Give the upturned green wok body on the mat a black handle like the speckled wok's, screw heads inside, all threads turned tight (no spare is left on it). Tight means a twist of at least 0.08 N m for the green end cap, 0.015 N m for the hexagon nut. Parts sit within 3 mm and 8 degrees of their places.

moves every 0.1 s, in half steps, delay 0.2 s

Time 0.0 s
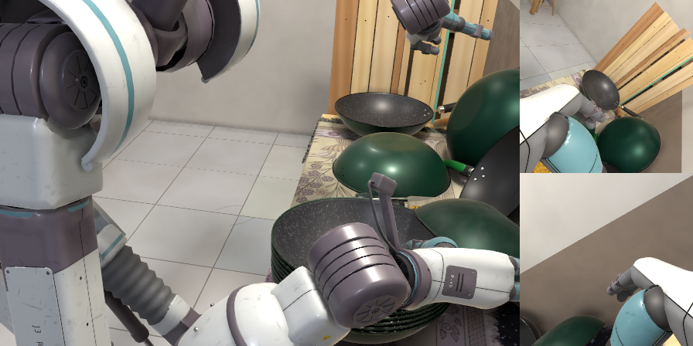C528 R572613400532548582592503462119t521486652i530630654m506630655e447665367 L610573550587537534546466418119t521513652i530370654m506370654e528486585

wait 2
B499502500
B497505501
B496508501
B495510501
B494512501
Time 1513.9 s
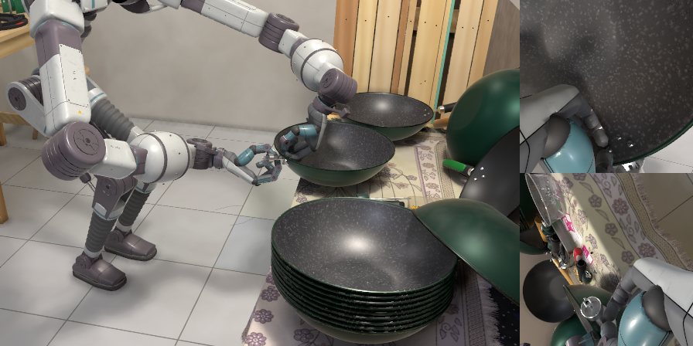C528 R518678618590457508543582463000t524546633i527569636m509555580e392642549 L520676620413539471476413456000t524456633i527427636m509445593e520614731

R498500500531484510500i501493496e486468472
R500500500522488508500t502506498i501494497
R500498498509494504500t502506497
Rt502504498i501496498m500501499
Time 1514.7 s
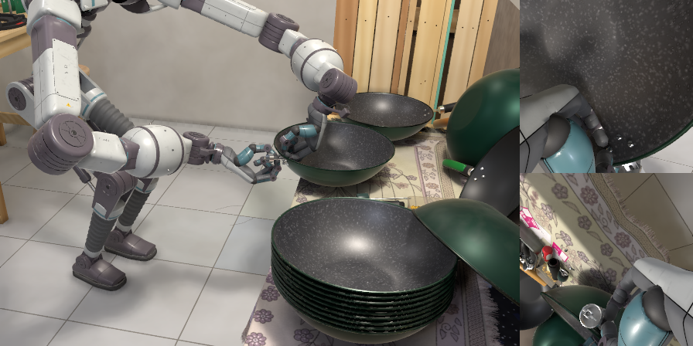C528 R518678618592461509540590484000t524547633i528569636m509556579e388636543 L520676620413539471476413456000t524456633i527427636m509445593e520614731

R502498502491504496500 L495506497508504488500i500499500
R502500502476512493500 L493506497
R502500502467516490500t500502499m500500501 L496504499
R502500500467516488500t500502500i501497499m499500500 L498502498
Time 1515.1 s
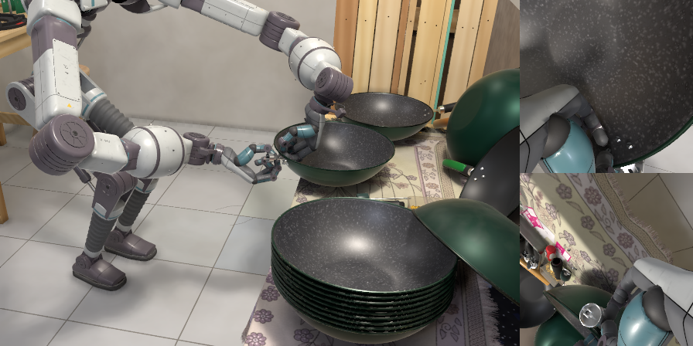C528 R518678618591459509541587475000t525549632i527568635m509555581e390638545 L520678620415546474469417453002t524458633i527426636m509445593e520613730

R500500500467516488500t500502499i501496498m500500499 L498500498500500498500
R500500500467518488500t500502499i501496498m500501498
R502500500467518488500t500503499i500495498
R502500502467518488500i501495498
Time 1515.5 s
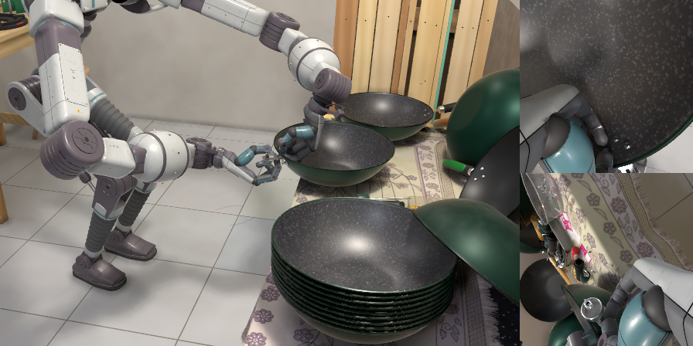C528 R518678617589455509543574449000t525550631i528567635m509555580e393644551 L519678619416547474468417454002t524458633i527426636m509445593e520613730

R500500500467518488500t500501500i500498499m500501497
R500500502467516488500t500499501i500499500m500500499e525518525
R502500500476512491500t500501500i500498499m500499503
R502498500m500498505
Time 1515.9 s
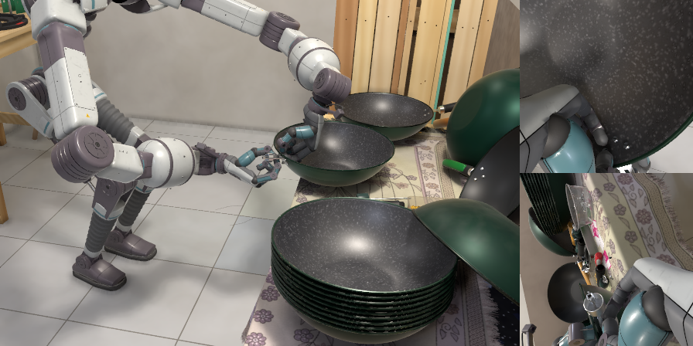C528 R518678618586450510541555427000t524550632i528567635m509557578e398649556 L519678619416547474468417454002t524458633i527426636m509445593e520613730

Ri501497499m500499505
Rm500500502
Rt501503499i501496498m500500499
Rt501502499m500500498
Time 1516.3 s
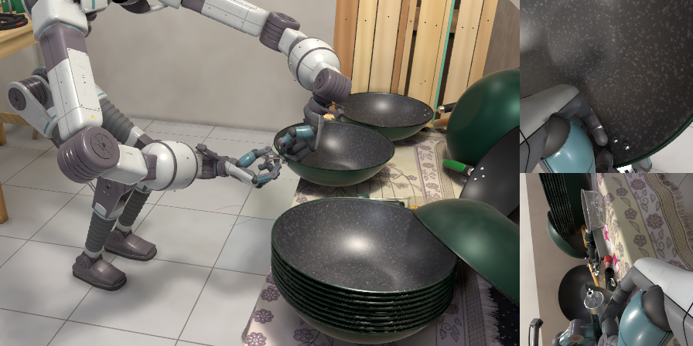C528 R518678618585449510540551424000t524550632i528567635m509555583e399650558 L519678620416547474468417454002t524458633i527426636m509445593e520613730

R496500503500502500500t501499500i500499499m500500502 L499500504500502500500
R495500505502500502500t500494501i499504500m500500507 L499498506
R497498507511496504500t500492501i499507500m500499510
R499496504517492505500i499507500m500500507
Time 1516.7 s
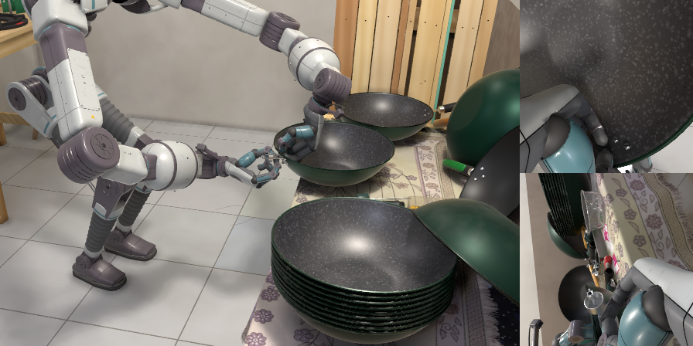C528 R517678618586449509539553425000t525547632i527569635m509555586e399650558 L519678620415547475468417454002t524458633i527426636m509445593e521613730

R498498502513494504500m500499504
Rm500500502
hold
hold
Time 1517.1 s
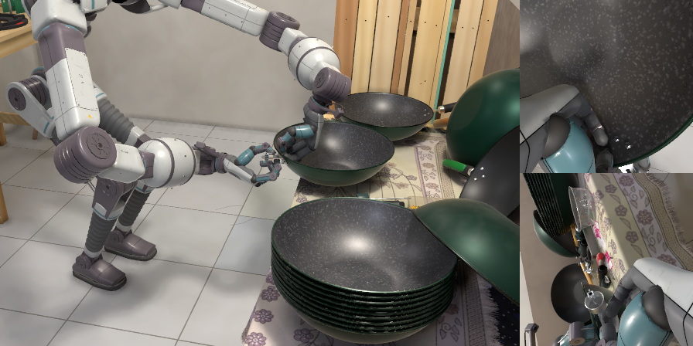C528 R517677619586450508541559430002t524542633i527575635m509554593e397649556 L519678620415547475468417454002t524458633i527426636m509445593e521613730

hold
R499502504
R499504506500502500500
hold
R500500502
hold
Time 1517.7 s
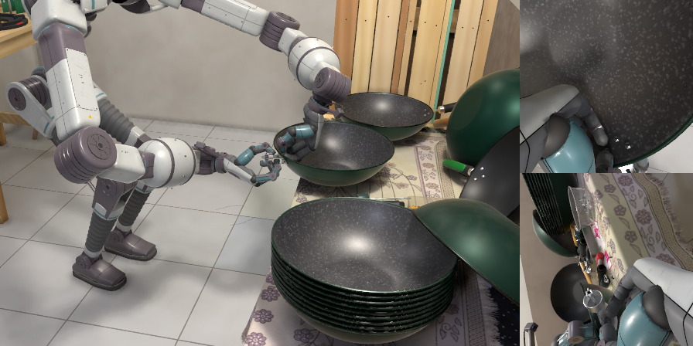C528 R517678619586450508540559430002t524542633i527575635m509554593e398650557 L519678620415547475468417454002t524458633i527426636m509445593e521613730

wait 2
R500502498498498502500
R497504496498496502500
R497504496
R500502498
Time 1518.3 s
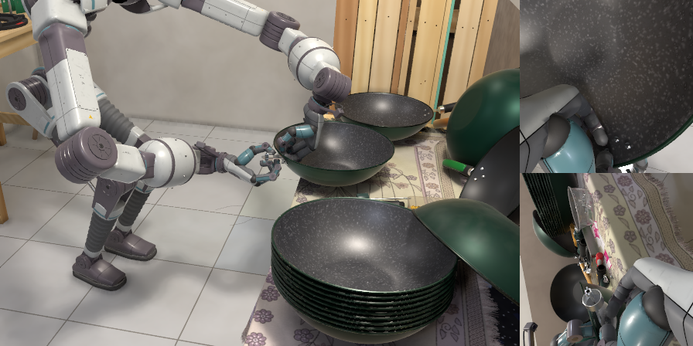C528 R517678619587451509540559430002t524542633i527575635m509554593e397649556 L519678620415547475468417454002t524458633i527426636m509445593e521613730

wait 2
Rt500502500i500499500
Rt500505500i501496500
hold
Ri500496500
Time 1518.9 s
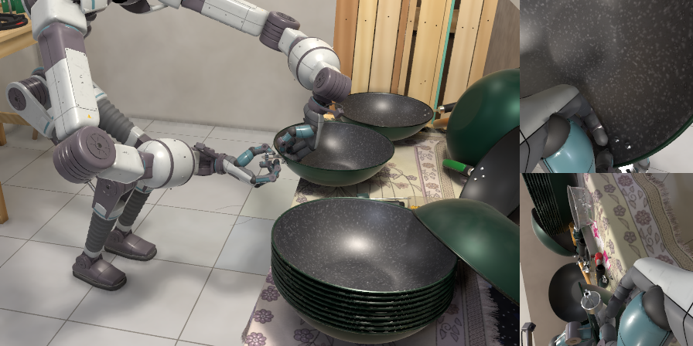C528 R517679619587451509541559430001t525543633i527574635m509554593e397649556 L519678620415547475468417454002t524458633i527426636m509445593e521613730

Rt500503500i500496500
Ri500496501
Rt500503500i501496500
Rt500503500i501497500
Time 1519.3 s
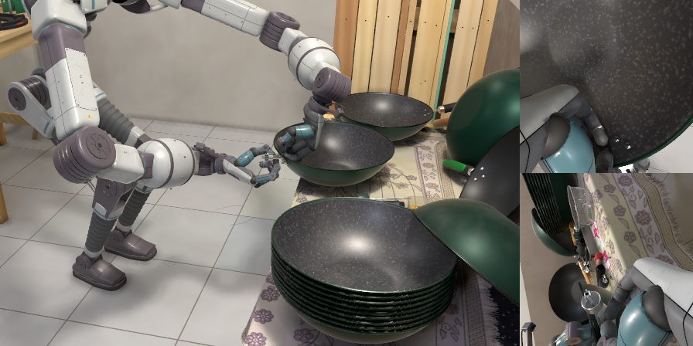C528 R517678619587451509541559430000t525548633i527569635m509554593e397649556 L519678620415547475468417454002t524458633i527426636m509445593e521613730

Rt500501499i500498499
Rt500503498i500496498m500500497
Rt500501499i500498499m500499496
hold
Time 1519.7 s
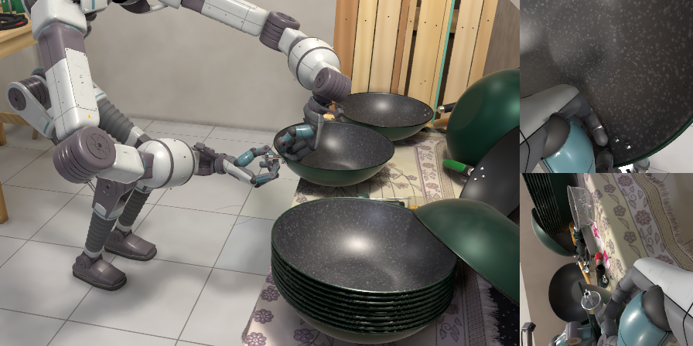C528 R517678619587451509541559430000t524549633i528567636m509554593e397649556 L519678620415547475468417454002t524458633i527426636m509445593e521613730

Rm500500496
hold
hold
Rm500501498
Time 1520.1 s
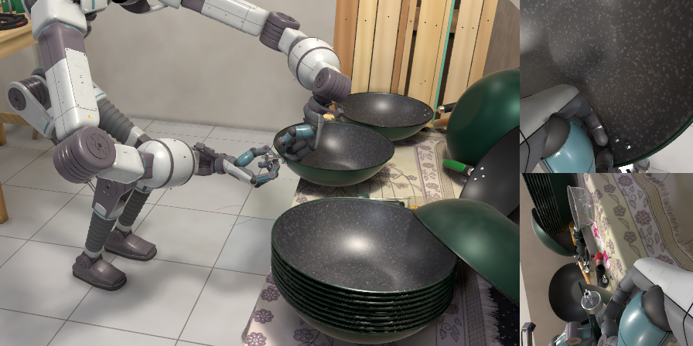C528 R517678619587451509541559430000t524549633i528566635m509554587e397649556 L519678620415547475468417454002t524458633i527426636m509445593e521613730

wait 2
Rt500501500m500500501
Rt500498500i500502500m500500503
Rt500495500i499506500m500498505
Rt500495500i499507500m500500507
Ri499505500
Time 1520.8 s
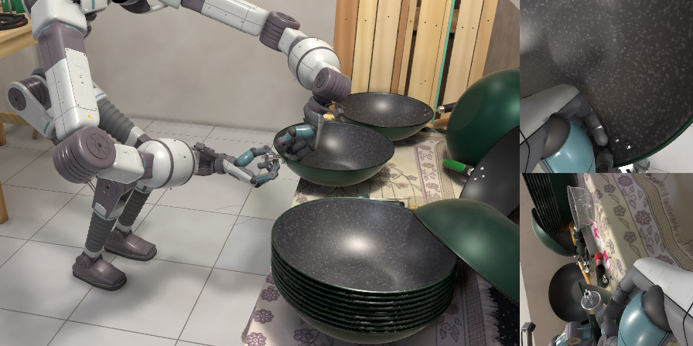C528 R517678619587451509541559430000t524547633i528568635m509554588e397649556 L519678620415547475468417454002t524458633i527426636m509445593e521613730

Rm500501502
hold
R500500502502498500500
R502498502502498502500
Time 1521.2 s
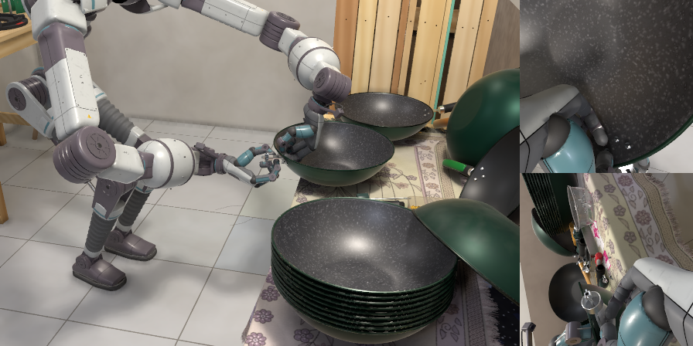C528 R517678619587451509541559430000t524544633i527573635m509554593e397649556 L519678620415547475468417454002t524458633i527426636m509445593e521613730

R504498501504498501500
hold
hold
R500500500
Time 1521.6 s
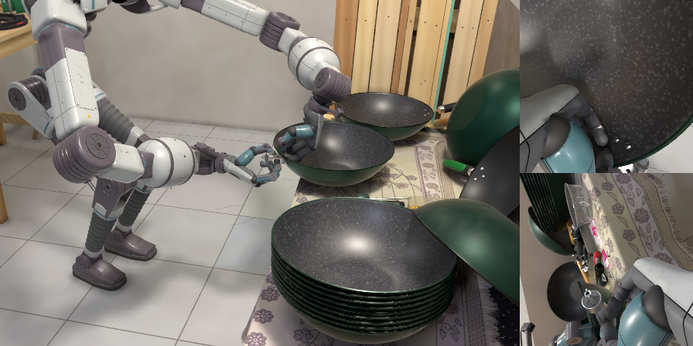C528 R518678619587451509542561432000t524544633i527573635m509554592e397649556 L519678620415547475468417454002t524458633i527426636m509445593e521613730

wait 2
Rt500504500i500497500
Rt500505500i501495500
hold
Rt500504500i501495500
Rt500500499i500499499
Rt500502498i500496497m500500498
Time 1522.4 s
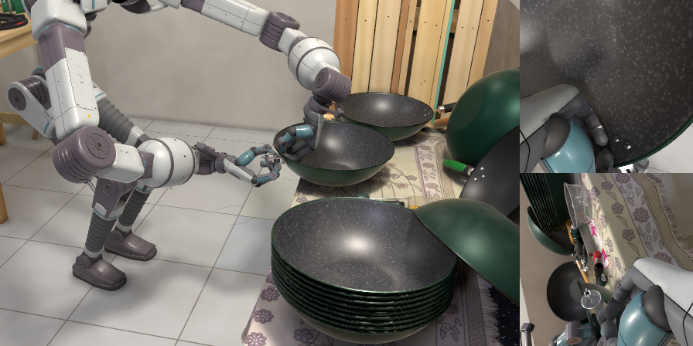C528 R518678619587451509542561432000t524547634i527570636m509554592e397649556 L519678620415547475468417454002t524458633i527426636m509445593e521613730

Rt501505497i501494496m500499496
hold
Rt501506497m500500496
Rm500500496
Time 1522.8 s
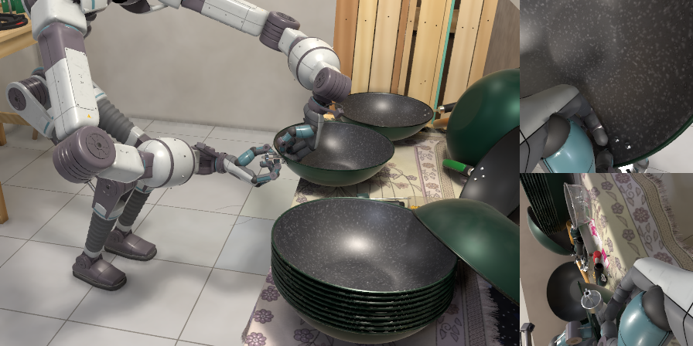C528 R518678619587451509542561432000t524547633i527569635m509554590e397649556 L519678620415547475468417454002t524458633i527426636m509445593e521613730

Rm500500496
Rm500500496
hold
Rt501506497m500500496
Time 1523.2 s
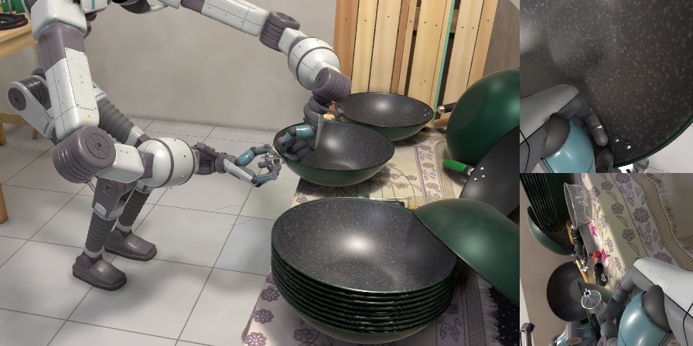C528 R518678619587451509542561432000t524547633i527569636m509554585e397649556 L519678620415547475468417454002t524458633i527426636m509445593e521613730

hold
hold
Rm500501498
R502498502
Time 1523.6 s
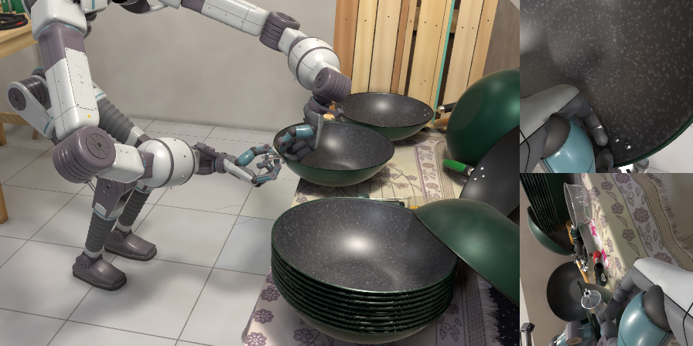C528 R518678619587451509542561432000t524547633i527569636m509554581e397649556 L519678620415547475468417454002t524458633i527426636m509445593e521613730

hold
hold
hold
R500500500
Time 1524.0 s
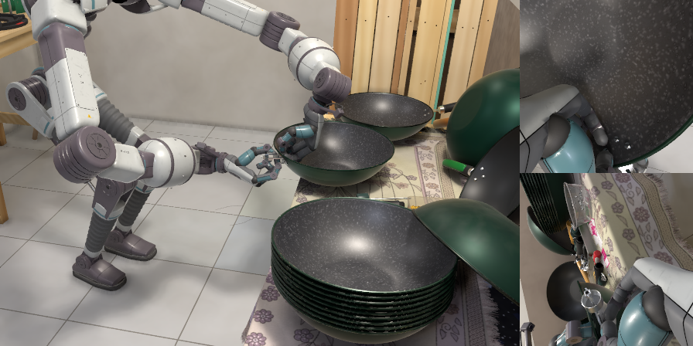C528 R518678619587451509542561432000t524547633i527569636m509555579e397649556 L519678620415547475468417454002t524458633i527426636m509445593e521613730

hold
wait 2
R502498500
hold
hold
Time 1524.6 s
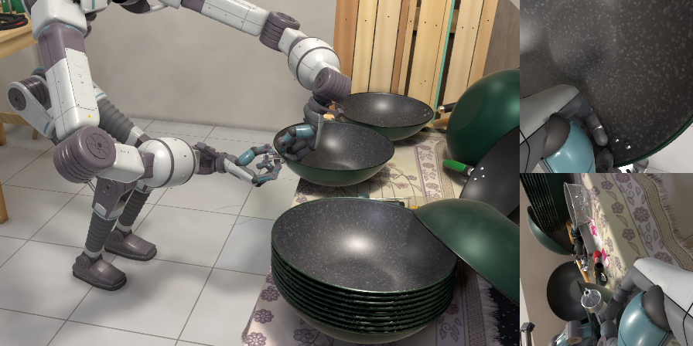C528 R518678619587451509542561432000t524547633i527569636m509555579e397649556 L519678620415547475468417454002t524458633i527426636m509445593e521613730

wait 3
R500498502
hold
hold
R502498500
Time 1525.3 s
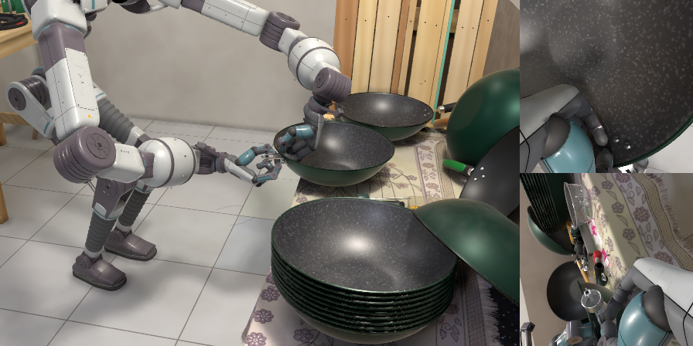C528 R518678619587451509542561432000t524547633i527569636m509555579e397649556 L519678620415547475468417454002t524458633i527426636m509445593e521613730

hold
L500502500498500502500
L500504502497500505500
L500504502497500505500
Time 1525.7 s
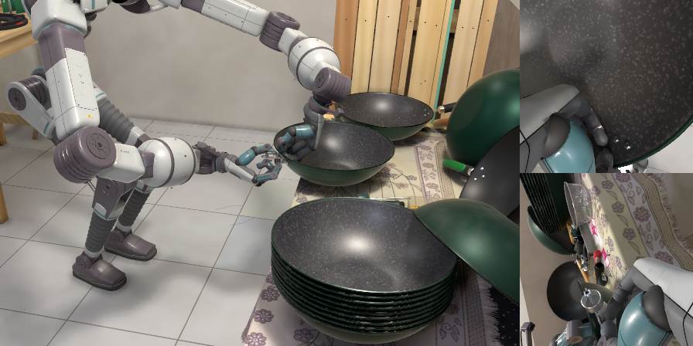C528 R518678619587451509542561432000t524547633i527569636m509555579e397649556 L519678620415546475469417455002t524458633i527426636m509445593e520613730

hold
R500498500
hold
hold
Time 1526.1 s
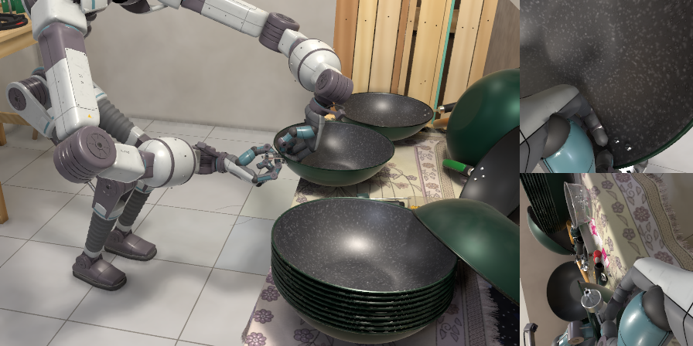C528 R518678619587451509542561432000t524547633i527569636m509555579e397649556 L519678620414544474470416455002t524458633i527426635m509445593e520614731

Lt500498500i500502500
Lt500495500i501505500
hold
Lt500501500i501505500
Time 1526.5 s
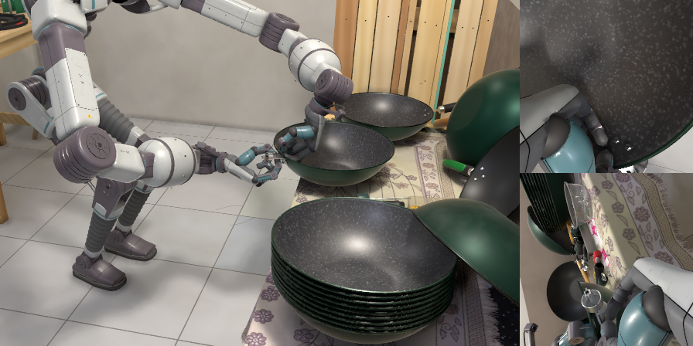C528 R518678619587451509542561432000t524547633i527569636m509555579e397649556 L519678620414544474470416455000t524456633i527428635m509445593e520614731

Lt500502500i500505500
Lt500499499i499501499
Li500500499m500500497
Lt500496499i500501499m500501496
